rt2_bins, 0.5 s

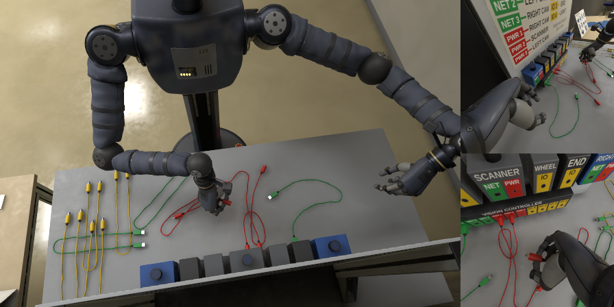R 454 38 131, -11 57 -81, 71 -52 -46, 4, tips 18 33 106, 18 59 108, 6 45 63, -10 43 56, -22 42 51. L 502 491 296, -29 -37 -88, -79 62 0, 15, tips 15 -25 124, 15 -68 125, 7 -43 74, -10 -40 66, -22 -39 60. Base. Camera 709 6 1108, -40 7 -91, 15 99 1

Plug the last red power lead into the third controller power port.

0 161 134 122 140 148 59 254 128 128 128 128 128 128 128 128 128 128 128 128 128 128 128 128 128 128 128 128 128 214 128 128 128 128 128 128 128 128 128 128 128 128 128 128 128 128 128 128
